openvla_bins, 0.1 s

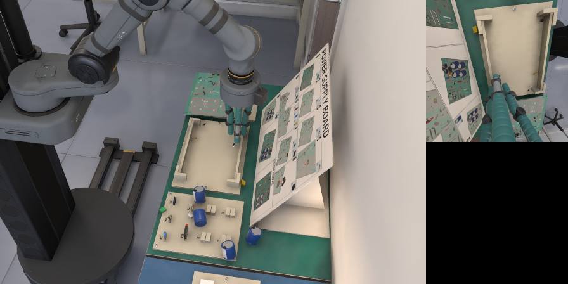R 67 -25 1281, 0 68 73, -89 33 -31, 25. Base. Camera 1775, 0 -68 -73

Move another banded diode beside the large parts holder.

127 128 128 128 137 138 50 128 128 128
